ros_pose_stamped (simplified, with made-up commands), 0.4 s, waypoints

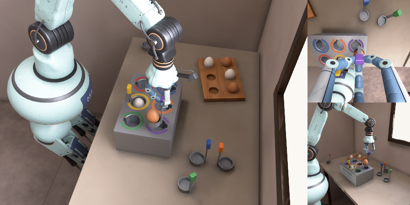R 387 -230 275, -3 1 -100, -57 -82 1, 12, tips 0 -17 146, 17 11 146, -4 3 145. Base. Camera 446 -960 1088, -7 66 -75, 99 10 -1
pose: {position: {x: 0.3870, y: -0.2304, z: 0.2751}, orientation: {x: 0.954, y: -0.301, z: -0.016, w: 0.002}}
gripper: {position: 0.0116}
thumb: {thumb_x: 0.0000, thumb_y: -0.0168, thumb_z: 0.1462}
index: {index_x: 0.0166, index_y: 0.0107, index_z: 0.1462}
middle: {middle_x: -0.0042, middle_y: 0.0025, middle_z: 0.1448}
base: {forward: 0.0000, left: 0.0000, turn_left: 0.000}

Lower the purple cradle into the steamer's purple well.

pose: {position: {x: 0.4018, y: -0.2174, z: 0.2538}, orientation: {x: 0.954, y: -0.301, z: -0.012, w: -0.002}}
gripper: {position: 0.0001}
thumb: {thumb_x: 0.0000, thumb_y: -0.0008, thumb_z: 0.1382}
index: {index_x: -0.0016, index_y: -0.0040, index_z: 0.1343}
middle: {middle_x: 0.0114, middle_y: -0.0063, middle_z: 0.1330}
base: {forward: -0.0001, left: -0.0001, turn_left: 0.000}
